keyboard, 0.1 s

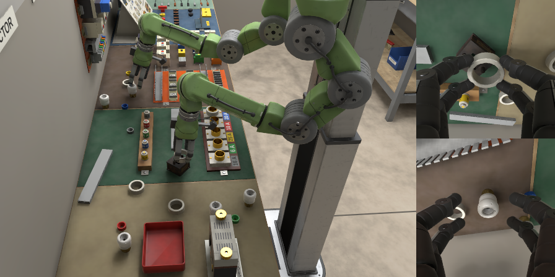R -265 845 1372, -28 96 5, -13 1 -99, 59, tips 19 -38 147, 18 37 146, -18 38 147, -18 -38 146. L -67 843 928, -15 99 -2, 8 -1 -100, 31, tips 19 24 146, 18 -23 146, -18 -22 146, -18 23 146. Base. Camera 927, 1 64 77, 100 -2 0

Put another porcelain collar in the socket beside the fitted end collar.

R> a14 f1 w18 e1 j1 L> d18 w16 x15
